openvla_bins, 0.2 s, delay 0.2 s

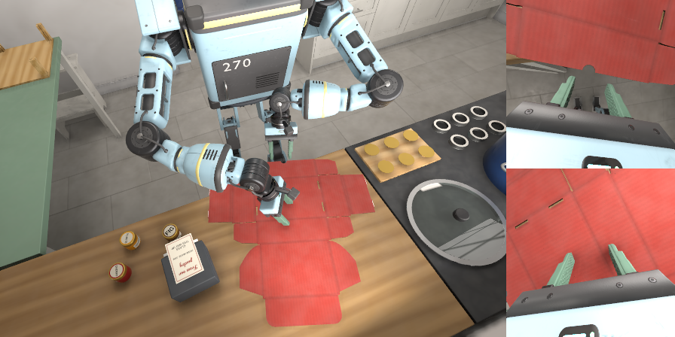R 107 136 832, 49 57 66, -22 82 -54, 64. L 102 -49 975, 5 85 53, -100 4 3, 56. Base. Camera 1629, -6 -56 -83

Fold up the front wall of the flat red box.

128 128 128 128 128 128 150 128 124 118 128 128 128 130 128 128 128
